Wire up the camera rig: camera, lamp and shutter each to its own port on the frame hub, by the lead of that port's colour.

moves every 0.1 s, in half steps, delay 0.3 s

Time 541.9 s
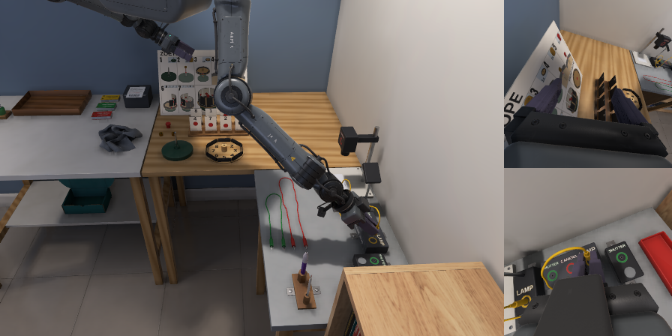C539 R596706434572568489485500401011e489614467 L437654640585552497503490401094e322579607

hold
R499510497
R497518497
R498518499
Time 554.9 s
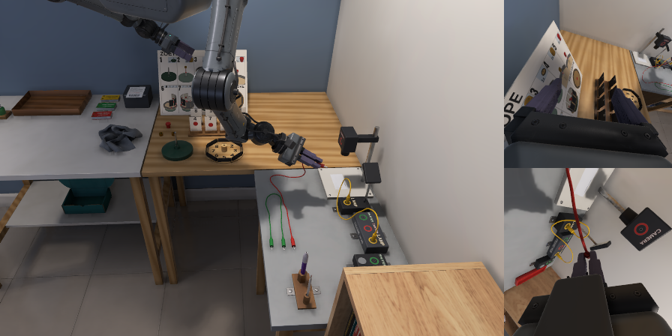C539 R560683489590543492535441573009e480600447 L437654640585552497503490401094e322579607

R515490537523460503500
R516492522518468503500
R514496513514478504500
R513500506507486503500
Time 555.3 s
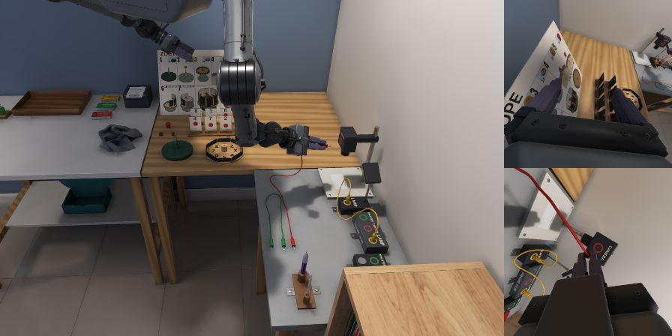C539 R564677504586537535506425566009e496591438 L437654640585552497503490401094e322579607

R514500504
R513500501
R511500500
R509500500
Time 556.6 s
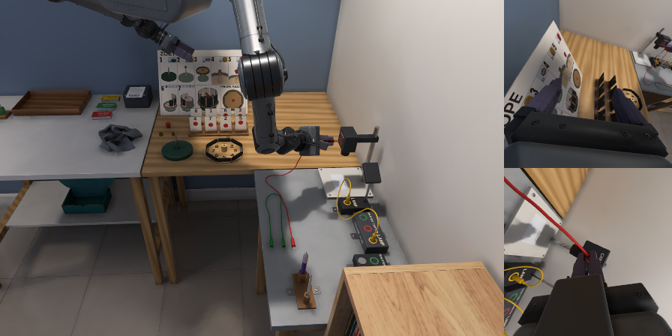C539 R571676508577535554497418558009e506586437 L437654640585552497503490401094e322579607

R519500502501500498500
R522496499501502498500
R525494498501504498500
R529494497500504496500
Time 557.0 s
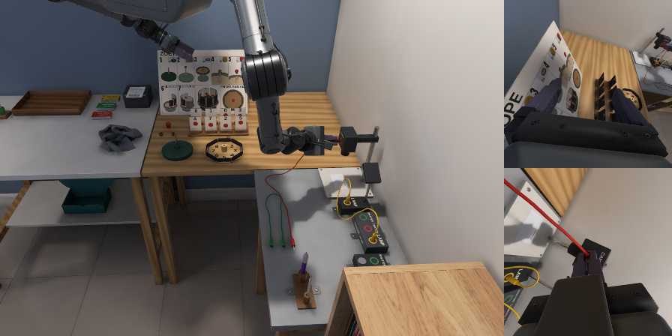C539 R574676508577535554497418558009e508586437 L437654640585552497503490401094e322579607

R532492496
R529492497500504496500
hold
R529492499500506496500
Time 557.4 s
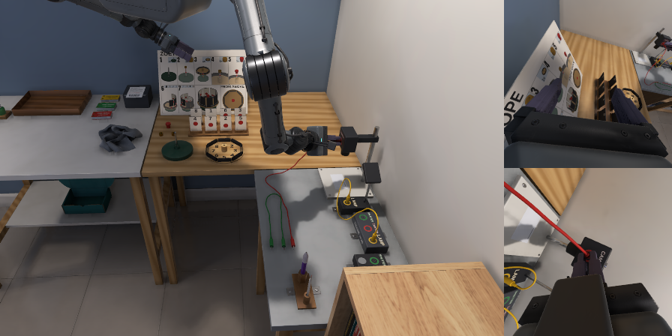C539 R576676508577535554497418557009e509586437 L436654640585552497503490401094e322579607

hold
R527492499
R520494498499504497500
R512496498501502498500
R504498500501502498500
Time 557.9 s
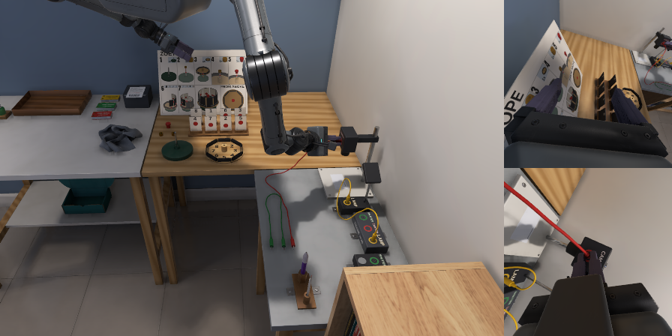C539 R577676508577534554497418557010e509586437 L436654640585553497503490401094e322579607

R500500500500502500500
hold
R502500501500500500518
hold
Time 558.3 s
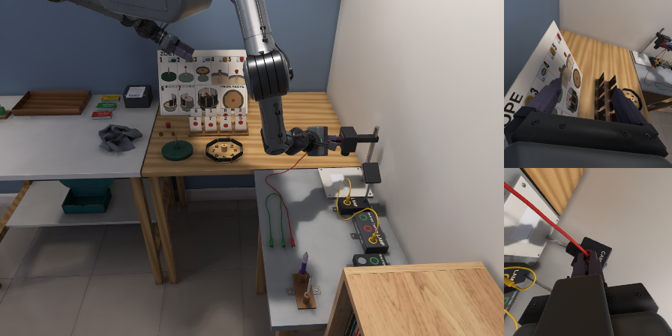C539 R577676508577534554497418557010e509586437 L437654640585552497503490401094e322579607

hold
hold
hold
R500500500
hold
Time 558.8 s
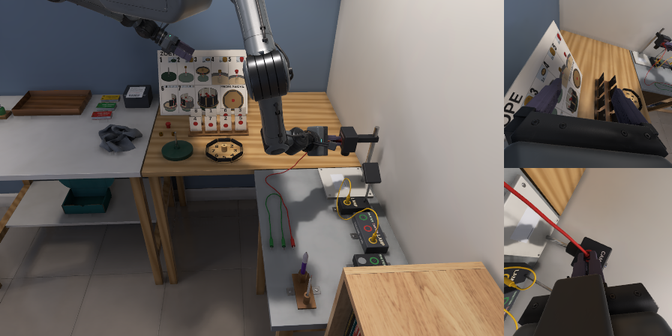C539 R577676508577534554497418557012e509586437 L437654640585552497503490401094e322579607

hold
R490496489498502499500
R475496476494508498500
R463502455488520497500
R455506437479534498500
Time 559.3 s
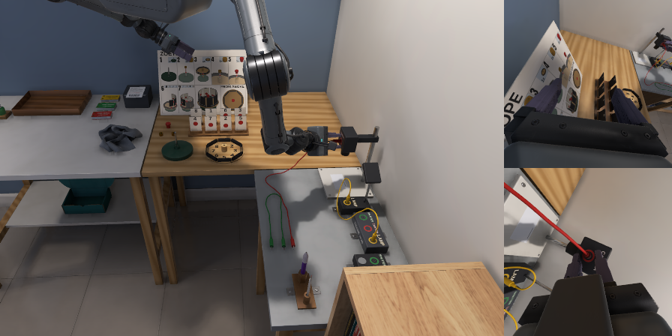C539 R577676508577534554497418557027e509587437 L437654640585552497503490401094e322579607

R453516423472548499500
R450526413468556499500
R448534408465558505500
R448542403467558510500
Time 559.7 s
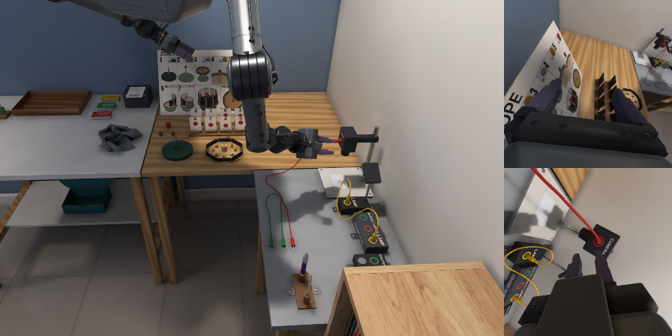C539 R570676499584537538505424564027e500586436 L437654640585552497503490401094e322579607

R449546402469556515500
R448550403471556518500
R448554403473556521500
R448558408478558525500
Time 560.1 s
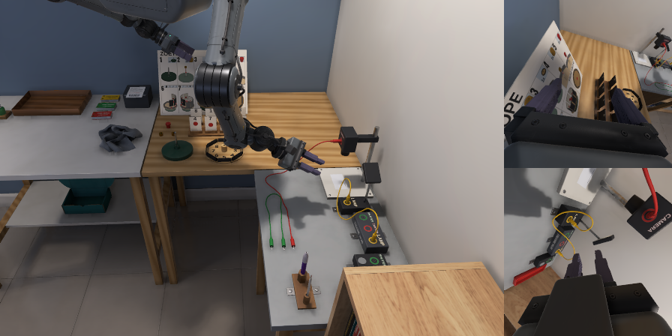C539 R557684476588545484541445572027e481595443 L437654640585552497503490401094e322579607

R451558411482558531500
R454558419486558533500
R460554432490556533500
R467548451495552531500
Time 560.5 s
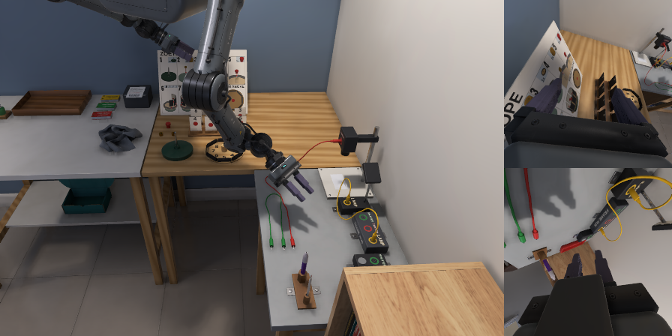C539 R547695458568551447573464559027e473604455 L437654640585552497503490401094e322579607

R478538466500542526500
R487530479502534520500
R493522486503524514500
R496518494503514508500
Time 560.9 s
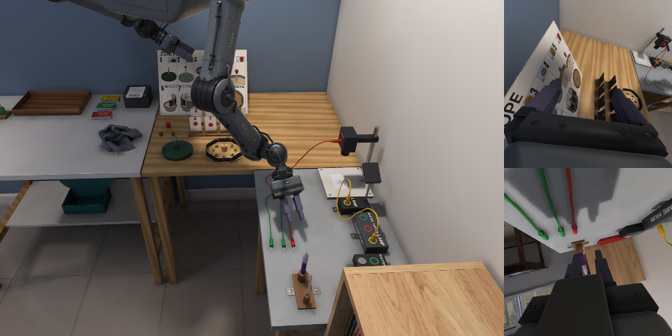C539 R537708442523558422597491522027e476612466 L437654640585552497503490401094e322579607

R498516495501508503500
R501512498
R501508498500500500500
R501508498
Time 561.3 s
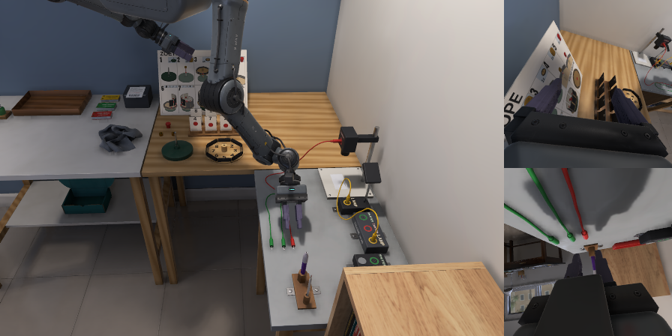C539 R535713439505561421600500506027e481616472 L437654640585552497503490401094e322579607

R501506498
hold
R500500500
hold
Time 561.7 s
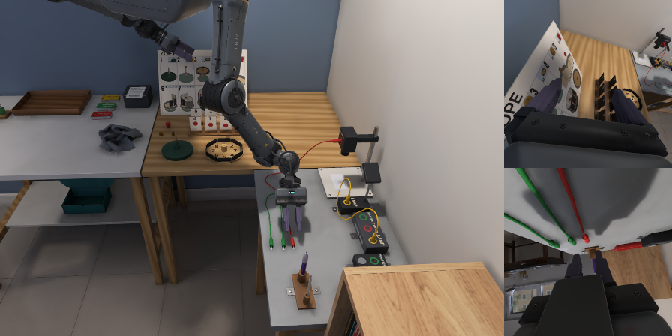C539 R535715439505561421600500506027e482617473 L437654640585552497503490401094e322579607

hold
R501514494500500500494
R501526487500498500500
R503530488
R502530490
R502526496
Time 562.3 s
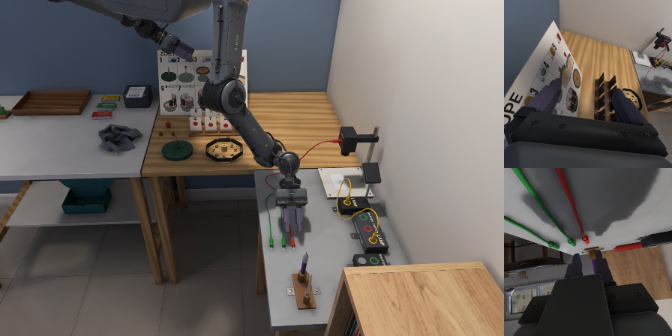C539 R535716438505561421600500506027e483617474 L437654640585552497503490401094e322579607

R501518498
R499510497
hold
R501502498500500500479
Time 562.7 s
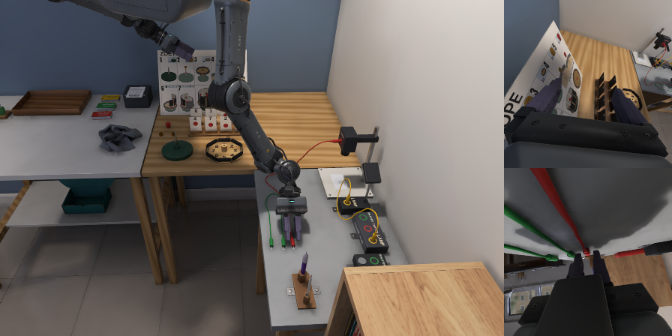C539 R536722436505560421600500507021e486619478 L437654640585552497503490401094e322579607

hold
hold
hold
hold
hold
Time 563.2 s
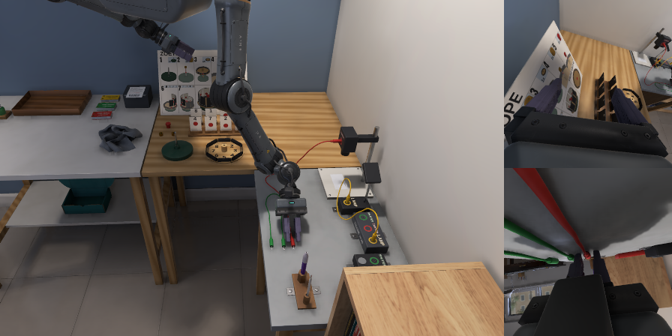C539 R536723436505560420600500507021e487619479 L437654640585552497503490401094e322579607

hold
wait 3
R503488499502500494500
R507474499504502486500
R512468498506508472500
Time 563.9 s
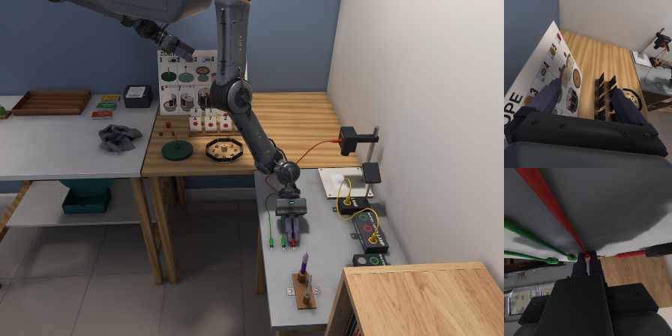C539 R536723436505560420600500506011e487619479 L437654640585552497503490401094e322579607

R518468503512512457500
R526468505516514448500
R533468504520516443500
R541472507525518441500
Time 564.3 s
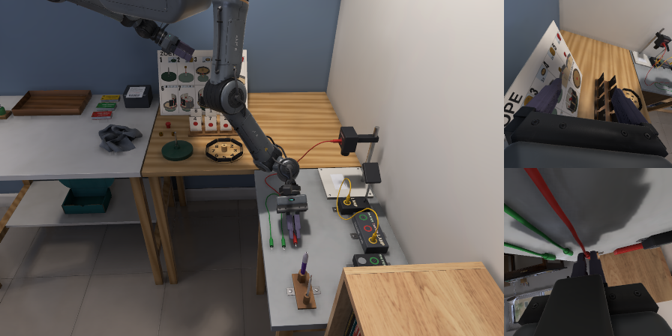C539 R537720436509562422600492505011e482617475 L437654640585552497503490401094e322579607

R545476506528518445500
R549478508534518447500
R553480508537520451500
R555484509540522454500
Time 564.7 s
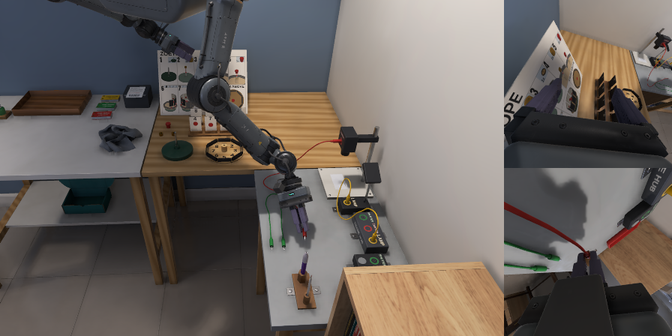C539 R544712437527566430585450486011e471614472 L437654640585552497503490401094e322579607

R560488513543522456500
R562490512546524459500
R562492512548524464500
R563496510551526468500
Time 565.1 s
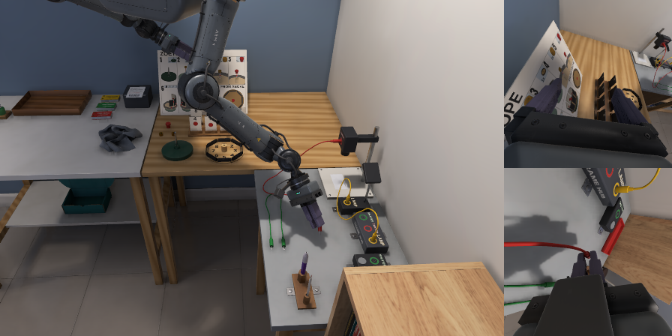C539 R554708439542569441561431462011e465612473 L437654640585552497503490401094e322579607

R563498510552528470500
R562502512554528476500
R560502513554528480500
R555504509552528486500
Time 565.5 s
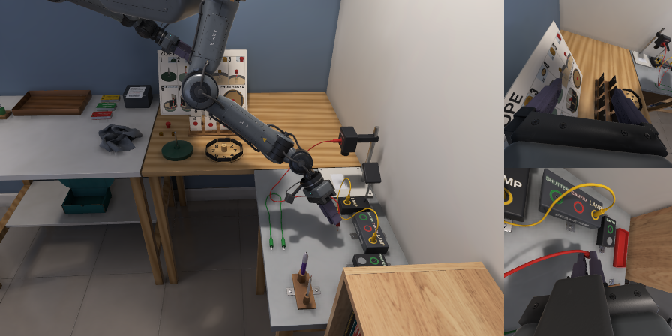C539 R568706441553573458531437429011e467614475 L437654640585552497503490401094e322579607

R549506508548526490500
R542506509540522493500
R534506508532516496500
R526506505522512499500
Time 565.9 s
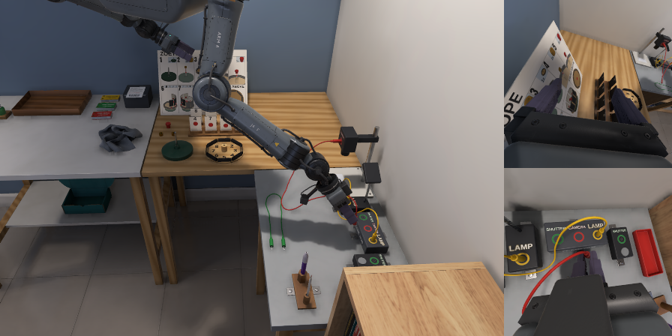C539 R583707444560577478500472404011e476617477 L437654640585552497503490401094e322579607

R519504502513508499500
R514504502
R513504501
R509502500
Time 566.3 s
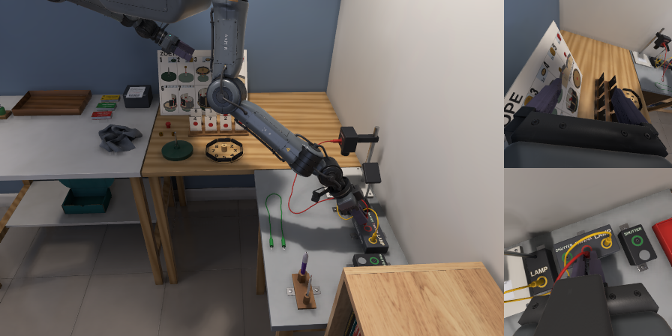C539 R591708445560579490486497401011e485619478 L437654640585552497503490401094e322579607

R507502499
R504502500
R504500502
R502500501
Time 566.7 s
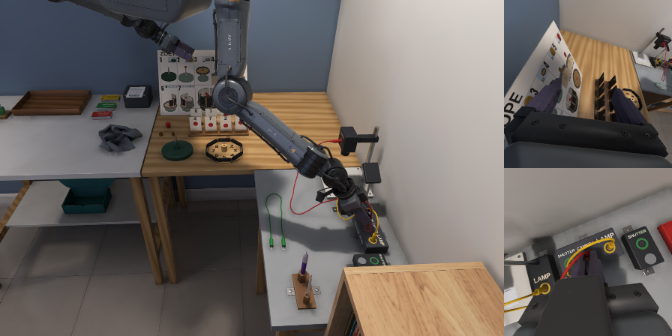C539 R594709446560579491485500401011e488619478 L437654640585552497503490401094e322579607

hold
hold
R500506500
R500510500
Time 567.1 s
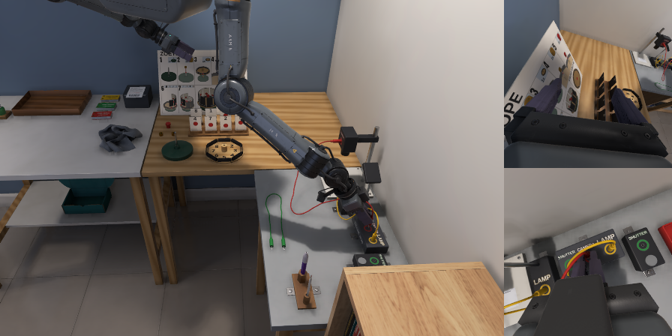C539 R594709446560579491485500401011e489619478 L437654640585552497503490401094e322579607

R500514500
R500516500
R495520502501500503500
R492528503502500505500
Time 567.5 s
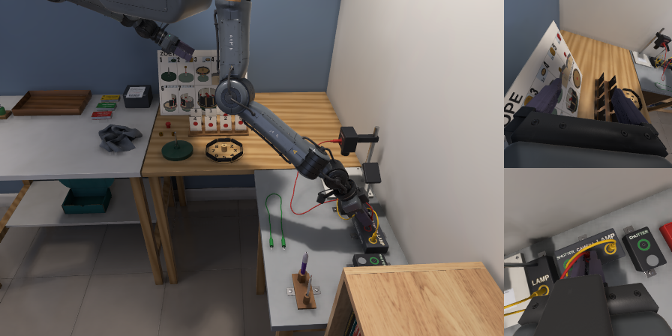C539 R595710446560579491485500401011e490619478 L437654640585552497503490401094e322579607

R489526504502500505500
R487530505501500507500
hold
R487530505
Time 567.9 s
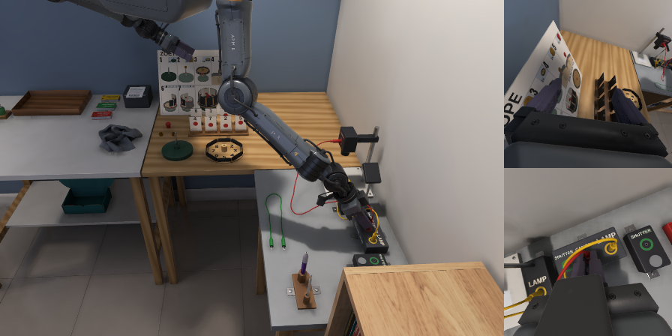C539 R595712446560579491485500401011e492619477 L437654640585552497503490401094e322579607

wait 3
R484530506
hold
hold
R482530507
hold
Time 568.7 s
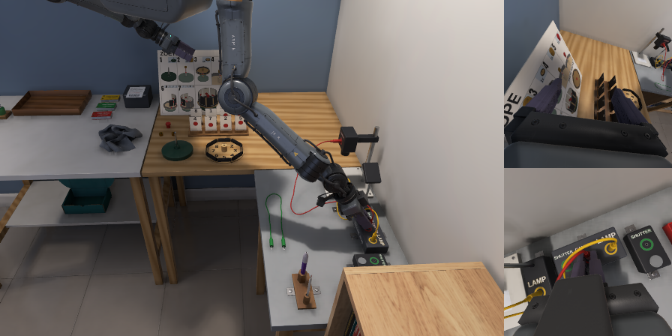C539 R595713445561579491485500401011e492619477 L437654640585552497503490401094e322579607

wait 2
R482530505
R484530506
hold
R487530505
hold
R487530505
R489530506
hold
R491530505
hold
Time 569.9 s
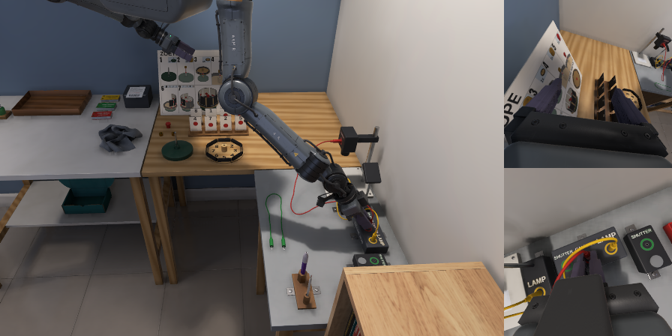C539 R595713445561579491485500401011e492619477 L437654640585552497503490401094e322579607

hold
R491528505
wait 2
R494520504501502507500
R497514503500502504500
R497508501501500503500
R500502500
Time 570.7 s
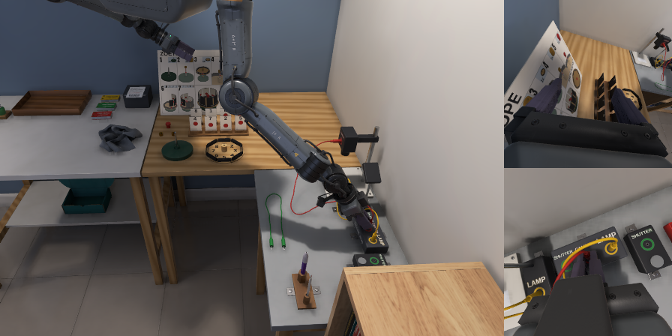C539 R595713445561579491485500401011e492619477 L437654640585552497503490401094e322579607

R500500500499500502500
hold
hold
R500500500500500500510
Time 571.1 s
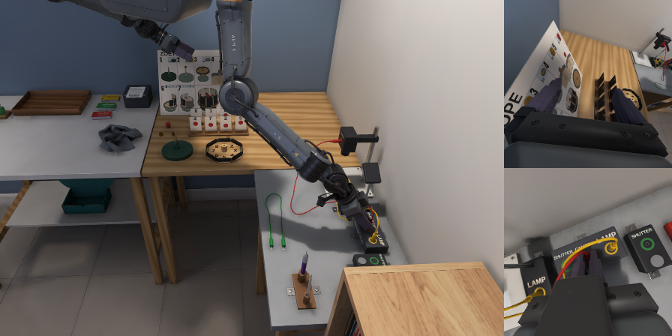C539 R595713446560579491485500401011e493619477 L437654640585552497503490401094e322579607

R500500500500500500507
hold
hold
hold
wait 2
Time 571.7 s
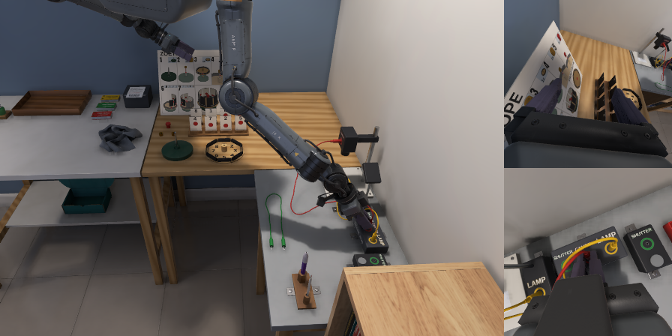C539 R595713446560579491485500401011e493619477 L437654640585552497503490401094e322579607

R500496500
R500494500500500500483
R500496500
hold
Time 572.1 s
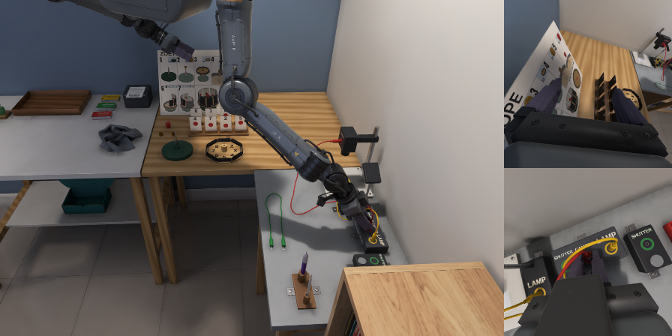C539 R595713446560579491485500401018e493619477 L437654640585552497503490401094e322579607

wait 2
R497502501
R496506500501500503500
R493512501502500505500
R489518504
R487524505501500507500
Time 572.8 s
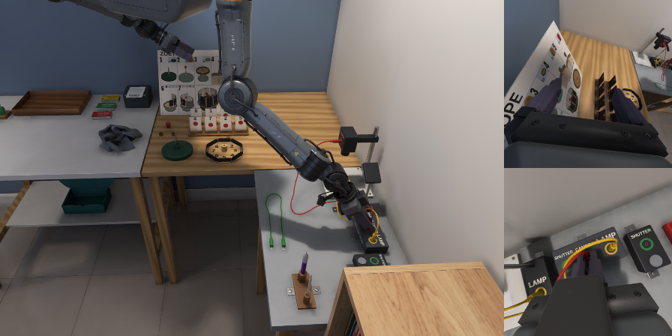C539 R595713446560579491485500401010e492619477 L437654640585552497503490401094e322579607

R485528504
R482530505500500509500
R482532505
R482532507502500510500
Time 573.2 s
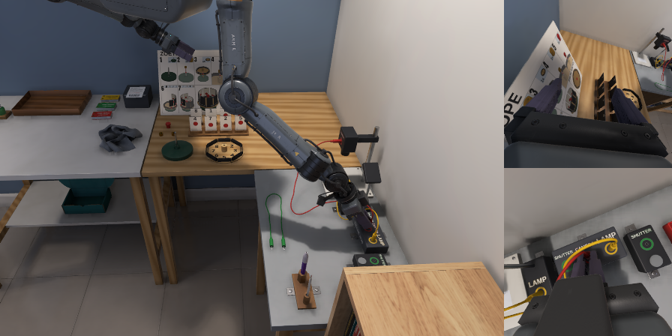C539 R595713446560580491485500401011e492619477 L437654640585552497503490401094e322579607

hold
hold
hold
R489516504500500504500
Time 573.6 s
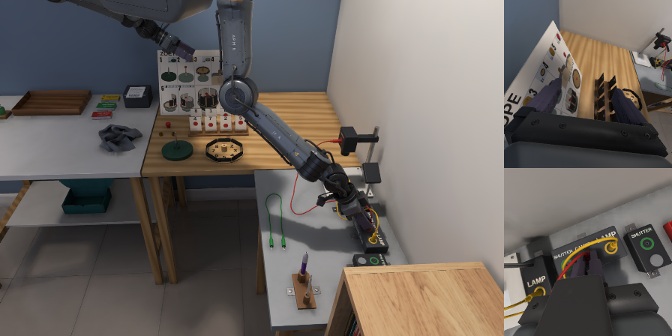C539 R594714446559580491485500401011e493619477 L437654640585552497503490401094e322579607

R495508502499500502500
R497504501500500500500
R500500500501500498500
hold
R502500501500500500516
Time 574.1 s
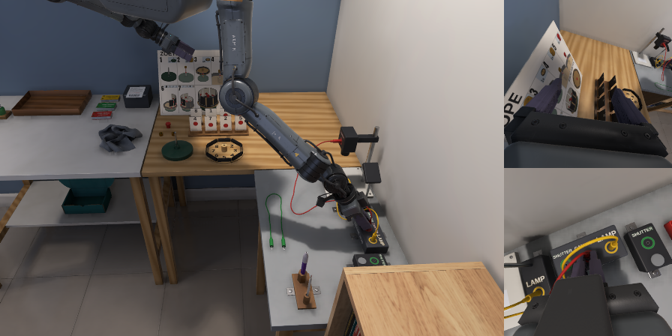C539 R594714446559580491485500401011e493619477 L437654640585552497503490401094e322579607

hold
hold
hold
hold
hold
